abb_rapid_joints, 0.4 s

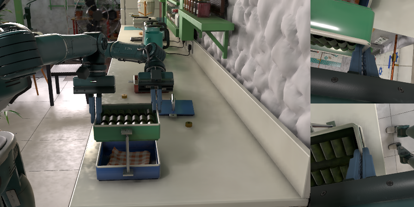R joints 115 41 -105 115 -76 96 -19, 391 -188 170, 0 -22 -98, -100 0 0, 4. L joints 87 9 -83 59 -60 58 -50, 568 -118 172, -1 -77 -64, 100 -1 0, 4. Torso joints 507. Base. Camera 504 -1078 534, 6 94 -34, 100 -6 0
T_ROB_R: MoveAbsJ [115.1,41.0,-105.4,115.5,-76.5,95.7,-18.8], vmax, fine, tool0;
T_ROB_R: g_MoveTo 3.7;
T_ROB_L: MoveAbsJ [86.7,8.7,-82.6,58.7,-60.2,57.9,-50.2], vmax, fine, tool0;
T_ROB_L: g_MoveTo 3.7;
Set_torso [506.7];
Set_base [0.0,0.0,0.0];

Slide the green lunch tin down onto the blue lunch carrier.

T_ROB_R: MoveAbsJ [110.6,40.7,-107.8,116.9,-81.5,92.1,-16.9], vmax, fine, tool0;
T_ROB_R: g_MoveTo 0.0;
T_ROB_L: MoveAbsJ [82.6,8.9,-83.4,58.7,-61.3,55.6,-52.7], vmax, fine, tool0;
T_ROB_L: g_MoveTo 0.3;
